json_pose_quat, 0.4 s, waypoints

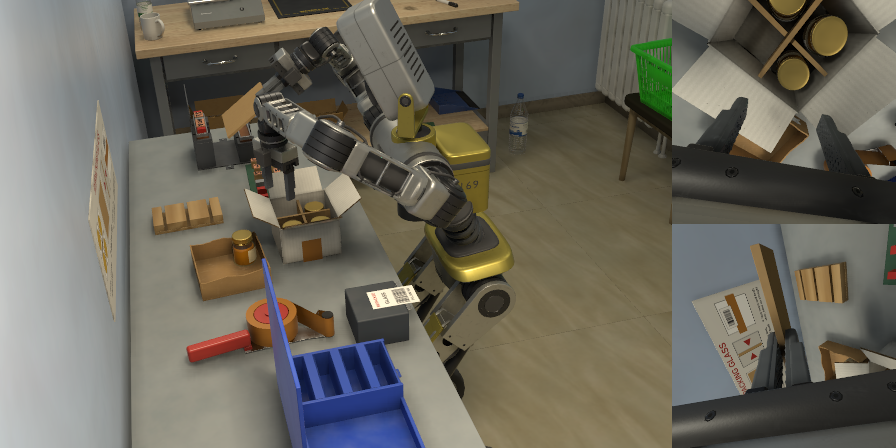R 350 -304 309, 82 1 -58, -58 -1 -82, 5. L 360 -25 188, 0 0 -100, -49 87 0, 72. Base. Camera 529 1639 1096, -15 -84 -52, -98 21 -6
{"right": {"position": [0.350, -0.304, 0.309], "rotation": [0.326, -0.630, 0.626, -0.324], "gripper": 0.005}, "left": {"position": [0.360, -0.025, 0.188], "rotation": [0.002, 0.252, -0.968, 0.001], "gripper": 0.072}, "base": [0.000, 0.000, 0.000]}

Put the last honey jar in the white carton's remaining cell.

{"right": {"gripper": 0.000}, "left": {"position": [0.454, -0.024, 0.177], "rotation": [-0.001, 0.115, -0.993, -0.001]}}
